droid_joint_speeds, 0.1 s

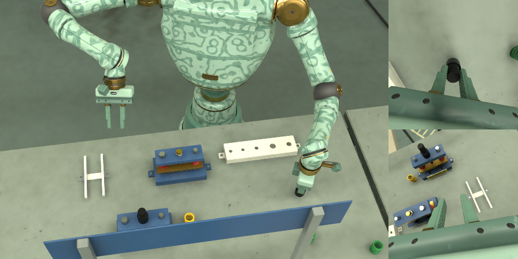R joints 88 63 -87 127 -147 83 35, 476 -240 264, 57 10 -82, 17 -98 0, 30. L joints 28 34 -14 87 85 -131 -37, 460 376 64, 1 0 -100, 100 -10 1, 24. Torso joints 449. Base. Camera 1324 185 1528, -57 -12 -82, -20 98 0

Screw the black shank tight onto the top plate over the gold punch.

[0.00, -0.01, 0.00, 0.00, 0.00, 0.01, 0.00, 0.73, 0.26, -0.06, -0.46, 0.45, 0.67, -0.66, 2.18, 0.87, 0.000, 0.000, 0.000, 0.00]
